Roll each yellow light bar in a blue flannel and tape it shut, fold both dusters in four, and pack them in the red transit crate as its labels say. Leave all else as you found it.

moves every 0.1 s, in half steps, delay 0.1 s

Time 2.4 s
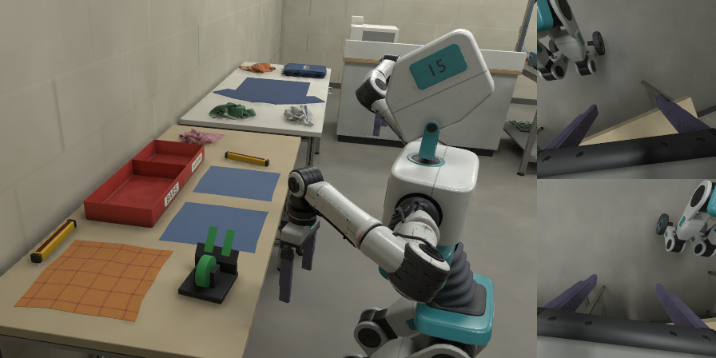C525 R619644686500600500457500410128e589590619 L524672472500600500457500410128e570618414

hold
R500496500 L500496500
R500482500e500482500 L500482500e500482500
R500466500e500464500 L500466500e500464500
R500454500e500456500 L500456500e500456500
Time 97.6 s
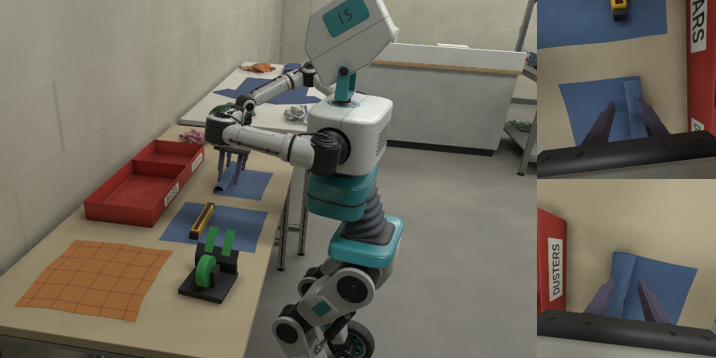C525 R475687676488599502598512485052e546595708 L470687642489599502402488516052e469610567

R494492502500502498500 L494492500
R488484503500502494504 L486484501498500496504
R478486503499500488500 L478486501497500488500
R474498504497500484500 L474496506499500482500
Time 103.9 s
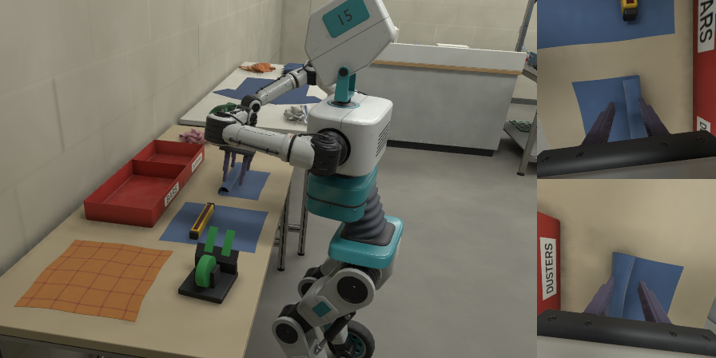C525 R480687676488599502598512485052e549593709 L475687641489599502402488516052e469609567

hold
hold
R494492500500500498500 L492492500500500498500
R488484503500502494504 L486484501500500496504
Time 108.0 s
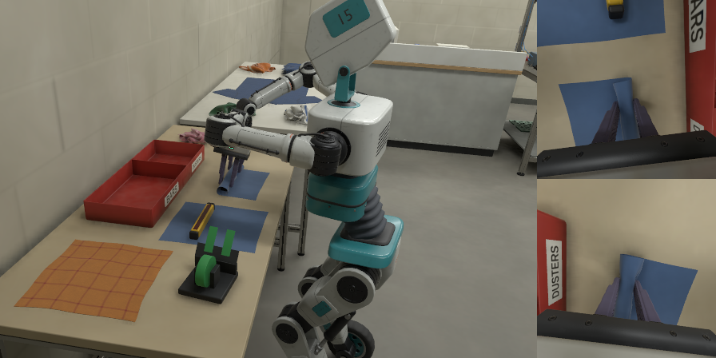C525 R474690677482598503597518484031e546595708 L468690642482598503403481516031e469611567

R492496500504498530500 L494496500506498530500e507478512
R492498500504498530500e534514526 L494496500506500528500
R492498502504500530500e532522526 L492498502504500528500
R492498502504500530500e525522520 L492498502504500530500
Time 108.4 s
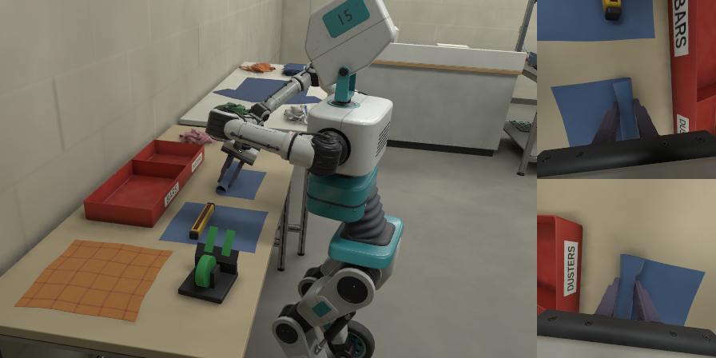C525 R472689677457590507589543485031e555596714 L466689642457590507411457514031e471606570

R492498500506500530500 L494498500504500530500
R492498500506500530500 L494498500504500530500
R492498500504498528504 L494498500504500528504
R494496500503498518500 L496498500503500516500
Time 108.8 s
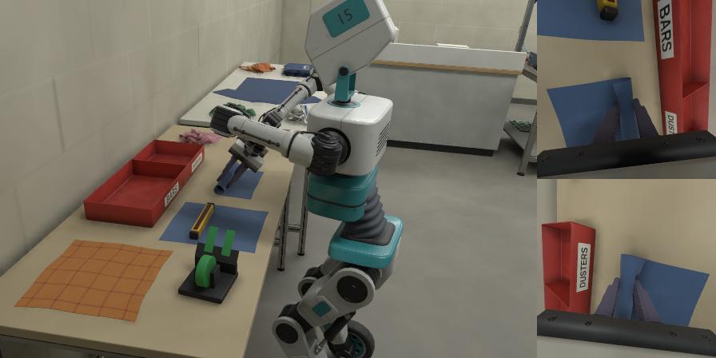C525 R470689677438578510577562488031e560602718 L465689643438578510423437513031e474605576

R498498500
R498498500500500500500
hold
R500500502
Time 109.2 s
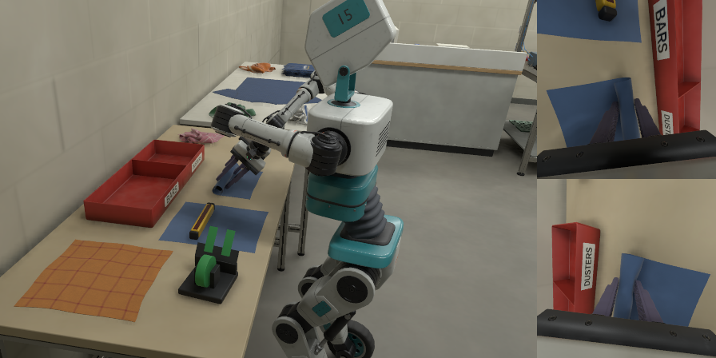C525 R470688677436577510576564488035e560603718 L465689643437577510424436512035e474605576

hold
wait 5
R502500500500500498503 L502500500500500498503
R508500500499500488500 L508500500499500490500
R512498499497500478507 L512498499497500478506
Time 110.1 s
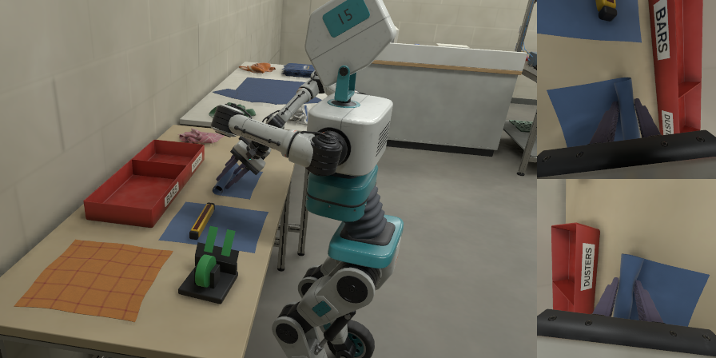C525 R471689677438578510577563488035e560602718 L465689643438578510423437512035e474605575

R514496497496500472500e485474487 L514496497494500472500
R516494497496500470511e487480489 L516494497494500470504
R520494497494500468500e485482487 L518494497494500468500
R520494497494500468504e481484485 L520494497496500468504
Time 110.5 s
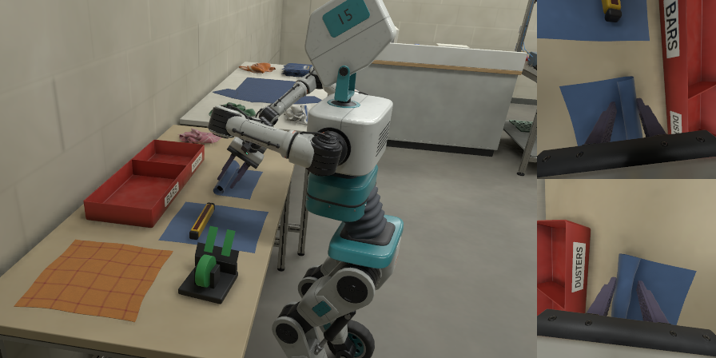C525 R474688677456589507588545486046e557597715 L468688642456589507412455514045e471605570

R520496495494500468500 L522496499496500468500
R522496495494500468503 L520496497496500468503
R522498495496500470500 L520498497494500470500
R520500497496500474500 L518500497496500474500
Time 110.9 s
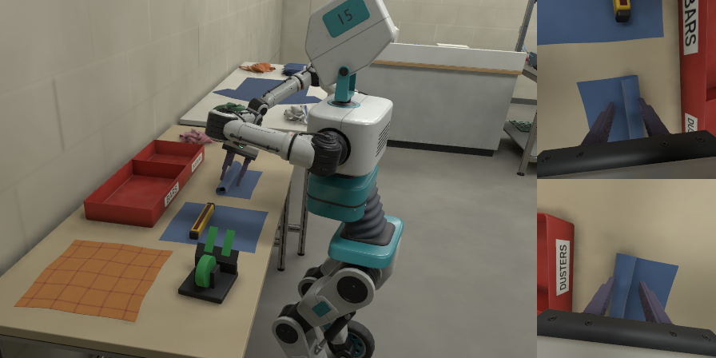C525 R478686676478598503596522485053e552595712 L473687641479598504404479515052e470608567

R512500497497500484500 L512500497497500484500
hold
hold
hold
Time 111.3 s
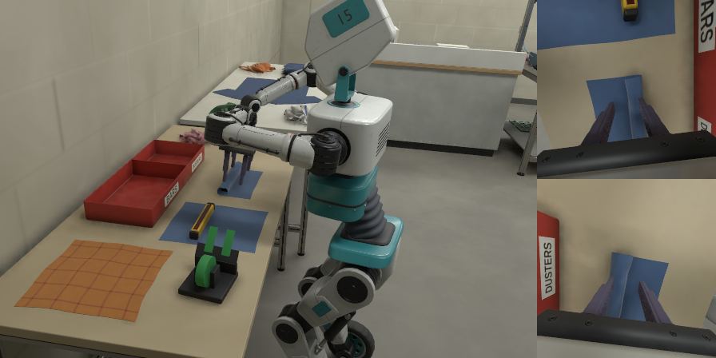C525 R480686676488599502598512485053e550596711 L475687641489599502402489516052e469609567

R496492500 L496492502
R490486503500502498503 L490486503500500498503
R484486505499502490500 L484488503500500492500
R480494503497502486500 L478494503499502486500
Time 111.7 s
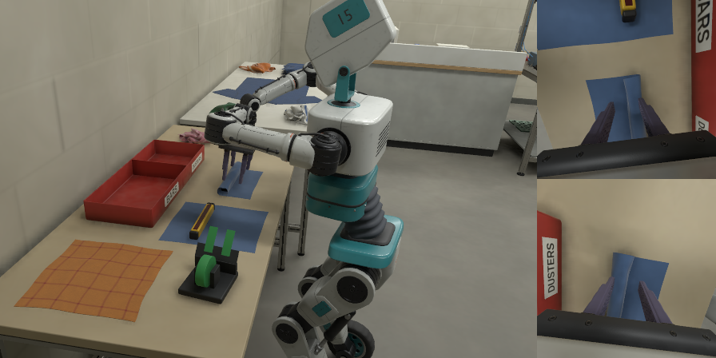C525 R480685676488599502598512484053e549595710 L474685641489599502402489516052e469609567

R480502501497502486500 L478500503497502486500
R484506501499502488500 L482506501497502488500
R490512501500500494500 L490514501e500508502
R496522500500500498500 L494522500500500498500e500508500
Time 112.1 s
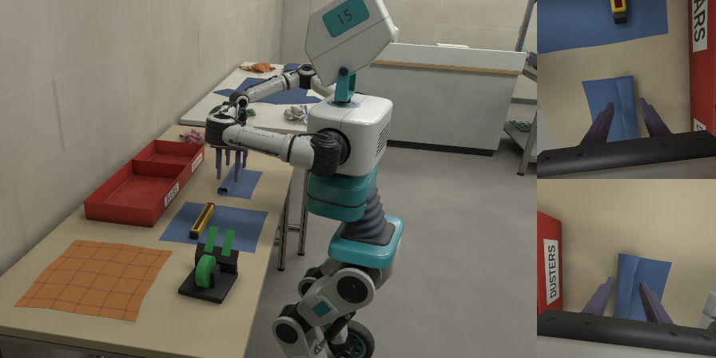C525 R475685676499600500598501483056e542598705 L469685642500600500402500517055e469611567

R500526502 L498524502e502508504
R500524500e500508500 L500524500
R500514500 L500514500
hold
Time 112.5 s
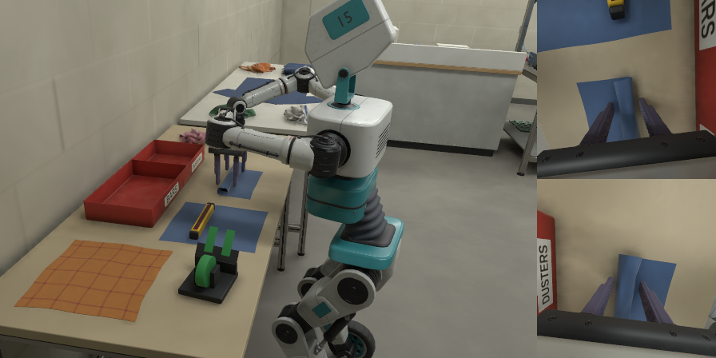C525 R475690676500600500598500483056e541599705 L469690642500600500402500517055e470612568

hold
R500500500500500500497 L500500500500500500497
L500498500
hold
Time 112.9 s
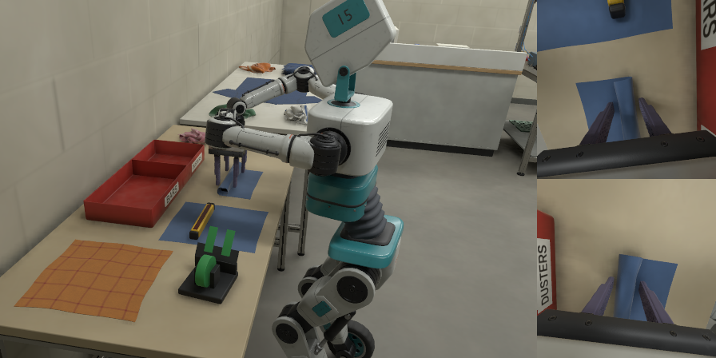C525 R475690676500600500598500483054e541600705 L469690642500600500402500517055e470612568

R500500502500500500497
L500500500500500500497
R500500500500500500497
L500500500500500500497
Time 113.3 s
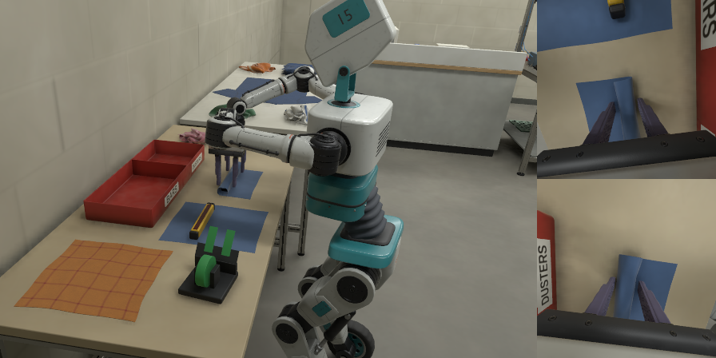C525 R475690677500600500598500483047e541600705 L469690642500600500402500517049e470612568

R500500500500500500497
R500500500 L500500500500500500497
R500500500500500500497
L500500500500500500497
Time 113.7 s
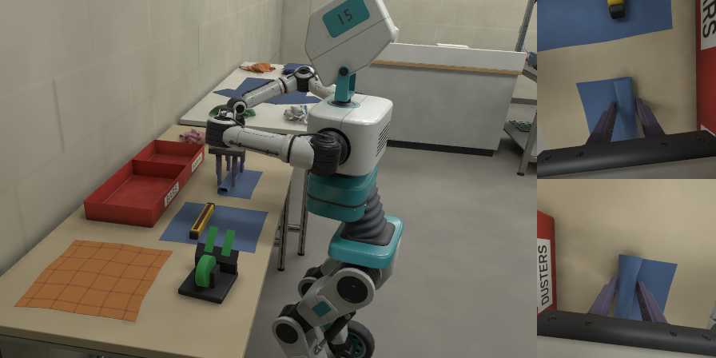C525 R475690677500600500598500483041e541600705 L469690642500600500402500517043e470612568

R500500500500500500497
L500500500500500500497
R500500500500500500497
L500500500500500500497
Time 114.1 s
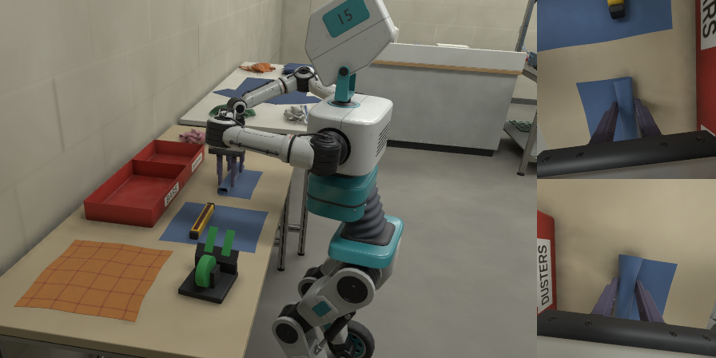C525 R475690677500600500598500483035e541600705 L469690642500600500402500517037e470612568

R500500500500500500497
L500500500500500500497
R500500500500500500497
L500500500500500500497
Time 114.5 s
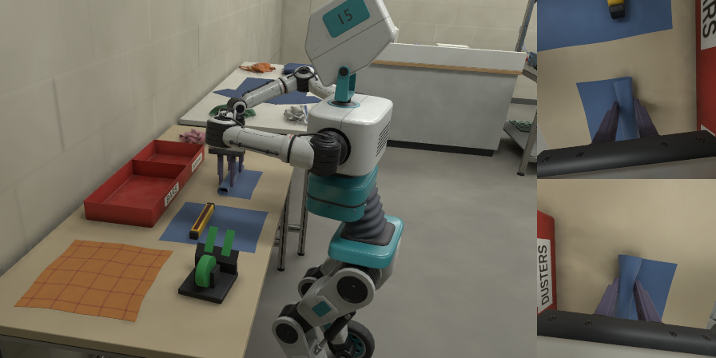C525 R475690677500600500598500483031e541600705 L469690642500600500401500517032e470612568

R500502500500500500497
R500502500500500502500 L500500500500500502497
R496500502501500512500 L496500500503500512500
R492500502503500524500 L494498502505500524500
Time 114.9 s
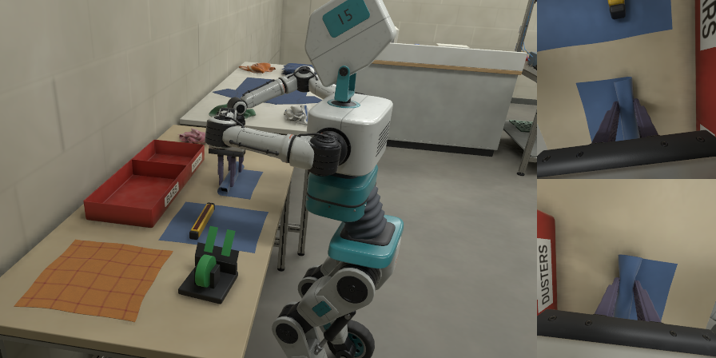C525 R475690677496600501598504483031e542599706 L469690642496600501402496517031e470611567

R492498502506500530500 L494496502506500530500
R492498502506498530500 L492498500504500530500
R490498503506498530500e531486518 L492496500504500530500
R490498503504500530500 L494496500506500530500
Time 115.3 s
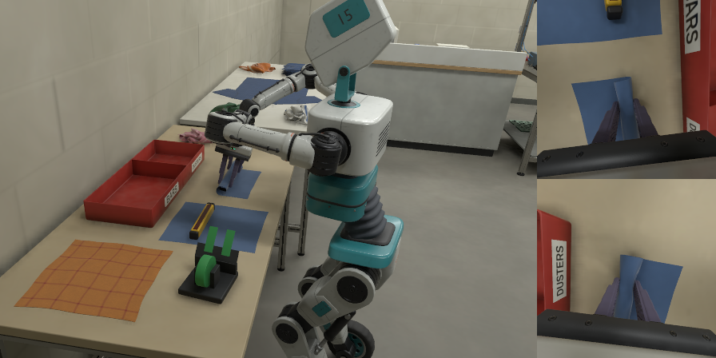C525 R473689677474596505595527484031e550596711 L467689642473596504405473516031e470607568

R492498502504500530500 L494498500506500530500
R492498502506500530500 L494498502504500528500
R492498502506500530500 L494498500504498528500
R492498500504498530500 L494498500504498530500
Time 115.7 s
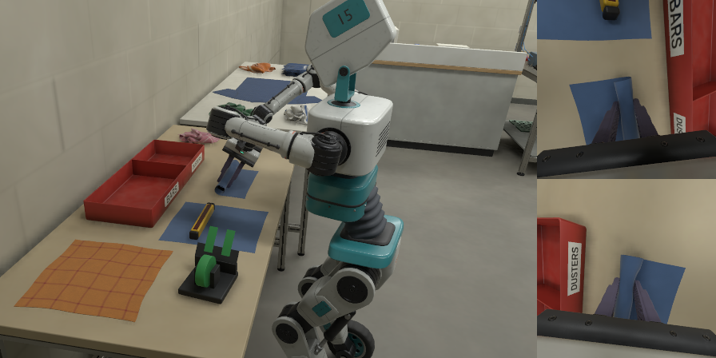C525 R471689677452587508586548486031e556597715 L466689643452588508413452514031e472605571

R492498500504498530500 L494498500504500530500
R492498500506500528505 L494498500504500528505
R494498500503500518500 L496498500503500516500
R498498500
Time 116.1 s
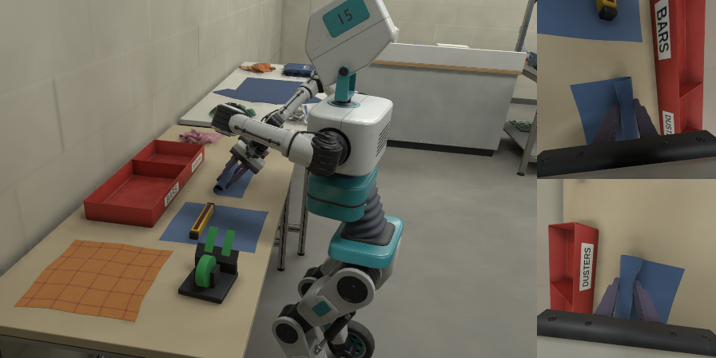C525 R470689677437577510576564488031e560604718 L465689643437577510424436512031e474605576

L500500500500500500500
hold
L500500500
R500500502500500498503 L500500500500500498503
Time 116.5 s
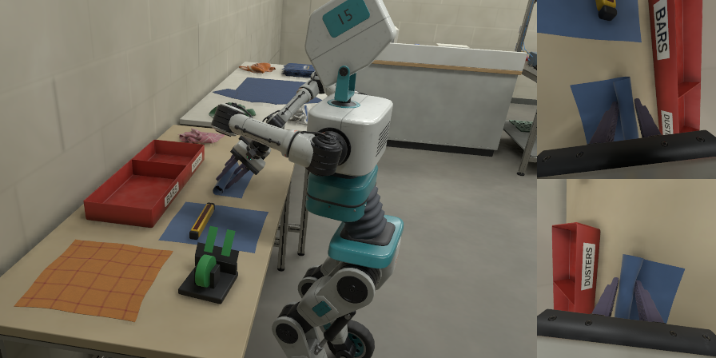C525 R470689677436576510576564488036e560604718 L464689643437577510424436512036e474605576

R506500500499500488500 L506500498497500488500
R514498499497500478504 L514498497497500478504
R518496497496500472500 L516496497496500472500
R518494497496500468504 L518494497494500470504
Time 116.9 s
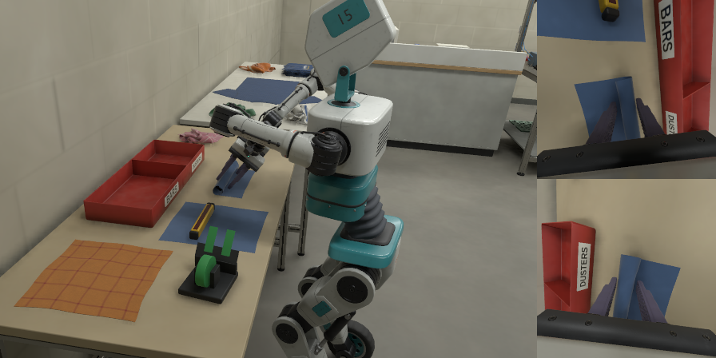C525 R472688677448585508584553487043e558598716 L467688642448585509416447513043e473605573

R518494497496500468500 L518494497494500468500
R520494497494500468504 L520494497496500468504
R522496497494500468500 L522494499496500468500
R522496495494500468503 L522496499496500468503
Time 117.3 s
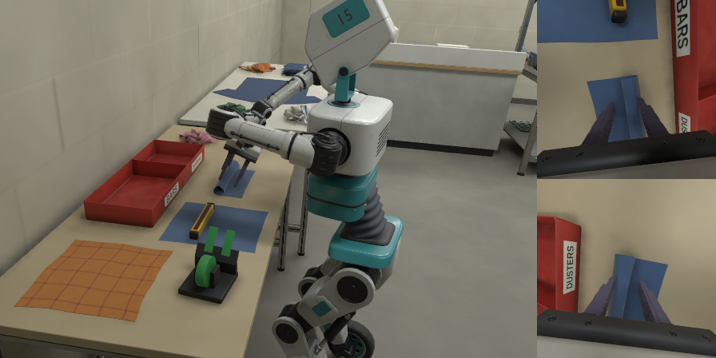C525 R476687677467594505593534486051e555594713 L471687642467594505407467515051e471605569

R522498495494500470500 L520498497494500470500
R520500495496500474500 L518498495494500474500
R512500497499500484500 L512500497497500486500
L504500500500500496500
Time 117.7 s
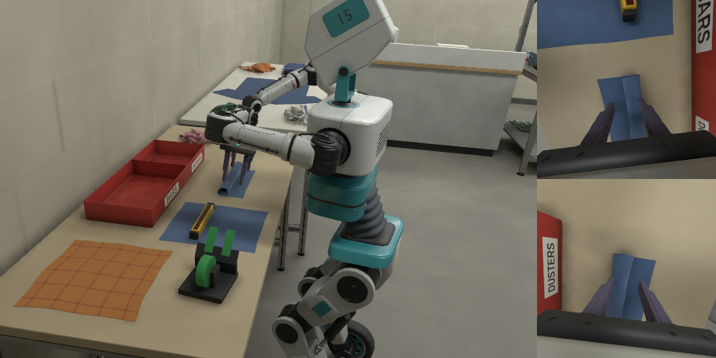C525 R480686676488599502598513485054e550594710 L475686641488599502402488516054e469609567

Le500494498
hold
hold
R496492500500500498500 L496494500
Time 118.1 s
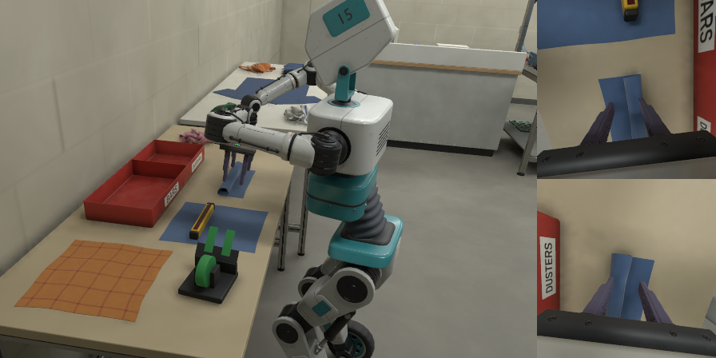C525 R480686676488599502598512485054e550594710 L475686641488599502402488516054e470608567

R490484501498502496500 L490486501500500498500
R484486503498502492500 L482486503500500492500
R480494503497502488503 L478494503497502486503
R480502503499502486500 L478502503497502484500
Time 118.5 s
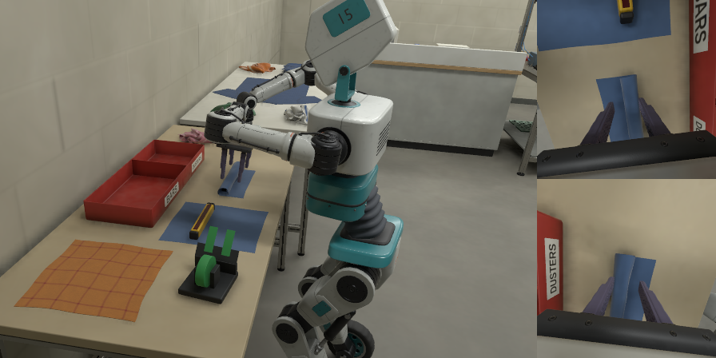C525 R477684676494600501598506483054e546594707 L472684641494600501402494516054e469608566

R482508503499500488500 L482508503499502488500
R490514501500500494500 L490514501500500494500
R496520500500502498503 L496522500
R500524502 L498524502
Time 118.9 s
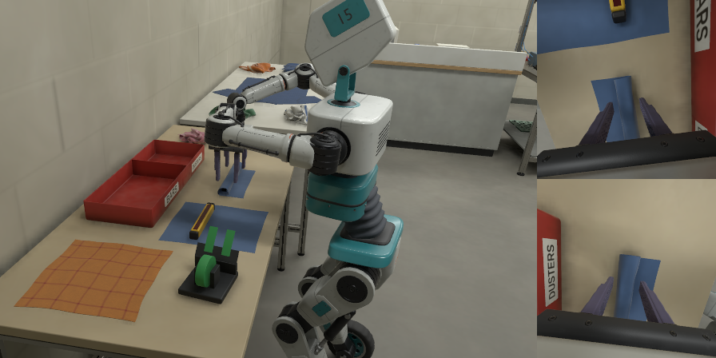C525 R475687676500600500599500483057e541597704 L469687642500600500401500517057e469612567

R500524500 L498524500
R500516500 L500516500
hold
hold
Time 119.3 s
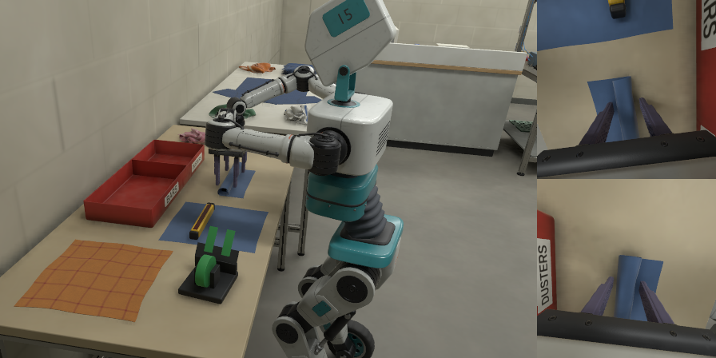C525 R475690677500600500598500483057e541599704 L469690642500600500401500517057e469614567

R500498500500500500497 L500498500500502500497
hold
hold
L500500500
R500500500500500500497 L500500500500500500497
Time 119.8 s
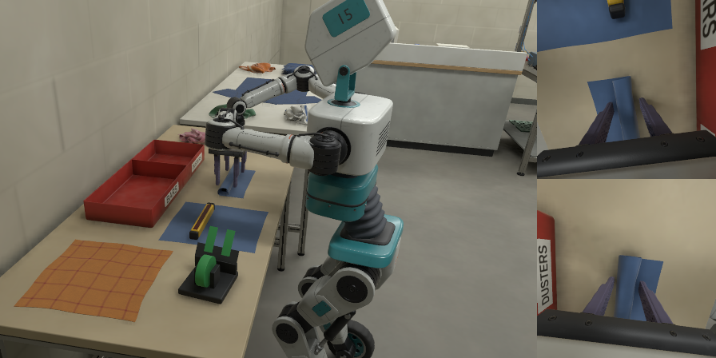C525 R475690677500600500598500483054e541599704 L469690642500600500402500517054e469613567

hold
R500502500500500500497 L500500500500500500497
hold
R500500500500500500497 L500500500500500500497
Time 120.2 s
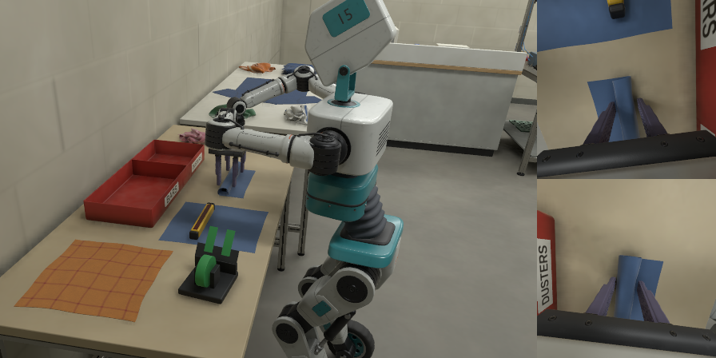C525 R475690677500600500598500483048e541599704 L469690642500600500402500517048e469613567

hold
R500500500500500500497 L500500500500500500497
R500500500
R500500500500500500497 L500500500500500500497
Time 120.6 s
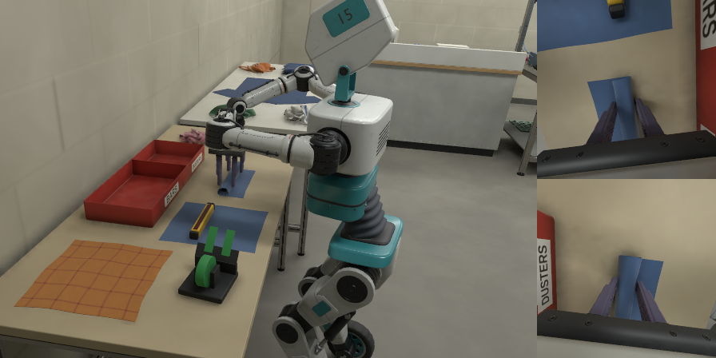C525 R475690677500600500598500483042e541599704 L469690642500600500402500517042e469613567

hold
R500500500500500500497 L500500500500500500497
hold
R500500500500500500497 L500500500500500500497
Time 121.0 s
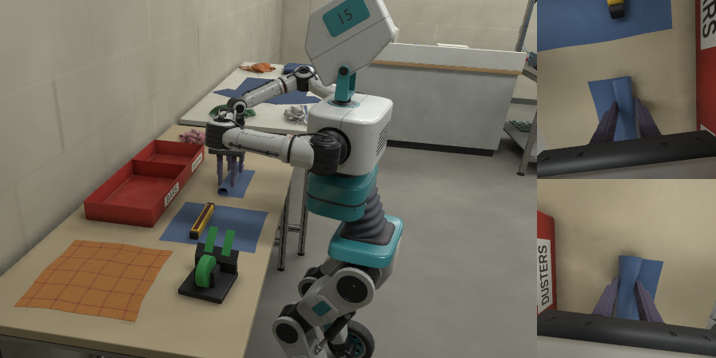C525 R475690677500600500598500483036e541599704 L469690642500600500402500517036e469613567

hold
R500500500500500500497 L500500500500500500497
hold
R500500500500500500497 L500502500500500500497
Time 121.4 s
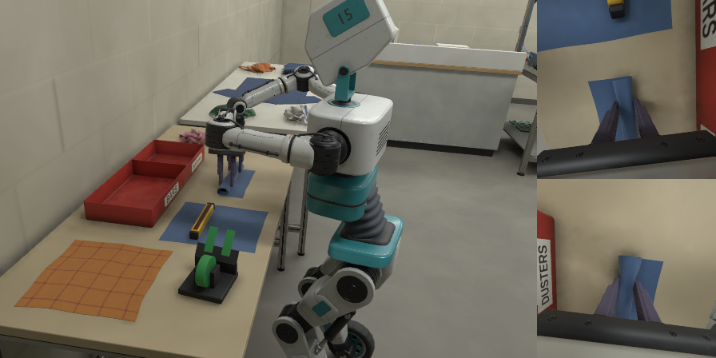C525 R475690677500600500599500483031e541599704 L469690642500600500402500517032e469613567

hold
R498500500500500502500e504492500 L500502500500498502500
R496500500501500514500e515486509 L496500500501498512500e502486500
R492498502503500524500 L494498500503500524500
R492498502506500530500 L494498502506500530497
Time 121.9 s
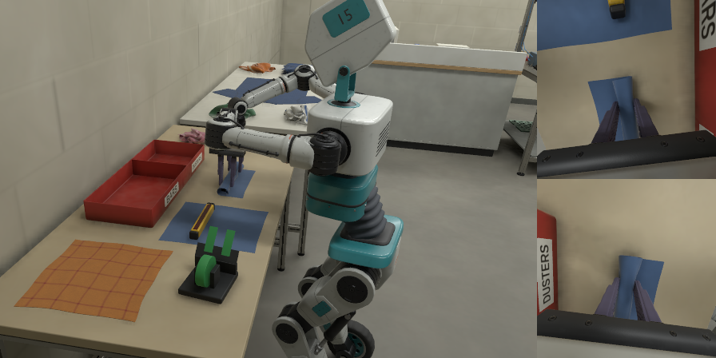C525 R474690677493600501598507483031e544597707 L468690642493600501402493517032e469611567

R490496503506500530500 L492498502506498530500
R492496502504500530500 L492498500504498528500
R492498502504500530500 L492498500504500528500
R492498500506500530500 L494498500504500530500
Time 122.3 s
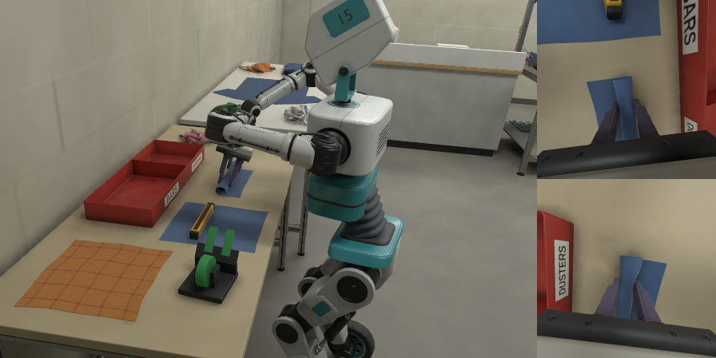C525 R473689677471595505594530484031e551595711 L467689642471596505406470516032e470607568

R492498500506500530500e530520524 L494498500504498530497e511482519
R492498502504500530500e532528526 L494498502506500530500
R492498502504500530500e527530522 L494498502504500530500
R492498500506500530500e523528519 L494498500504498528500
